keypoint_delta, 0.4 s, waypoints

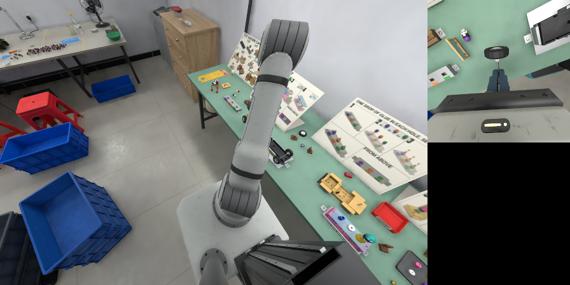R 238 645 624, 0 100 1, 18 1 -98, 3. Base. Camera 757, 0 83 56, 100 0 0

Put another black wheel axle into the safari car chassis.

R560452424496501493502501504 B500500500
